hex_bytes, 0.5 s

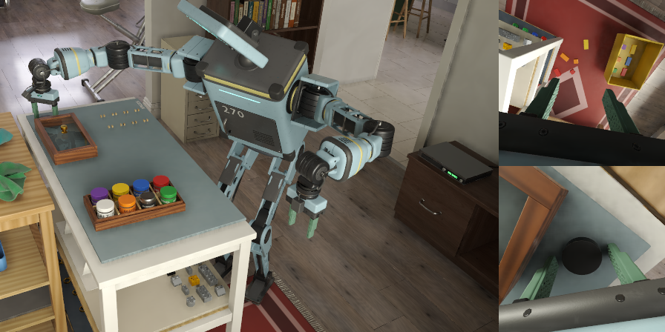R -728 1049 1910, 1 100 0, -98 1 18, 71. L 240 955 1203, 0 100 1, 68 1 -73, 62. Base. Camera 1072, 5 53 84, 100 -9 0

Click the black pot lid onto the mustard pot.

8008008008008008009EF8008008008008008006F0800800800
